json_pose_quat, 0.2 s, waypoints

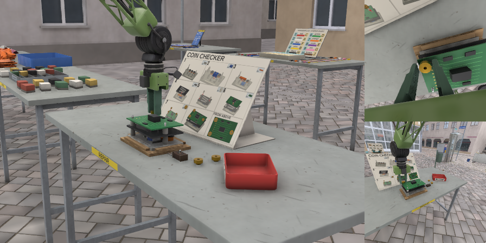R 908 155 931, 0 0 -100, 1 -100 0, 32. Base. Camera 264 -1069 1245, 51 83 -24, 85 -52 0
{"arm": {"position": [0.908, 0.155, 0.931], "rotation": [0.000, 1.000, 0.003, 0.000], "gripper": 0.032}, "base": [0.000, 0.000, 0.000]}

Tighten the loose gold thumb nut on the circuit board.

{"arm": {"rotation": [0.000, 0.997, -0.071, 0.000], "gripper": 0.013}}
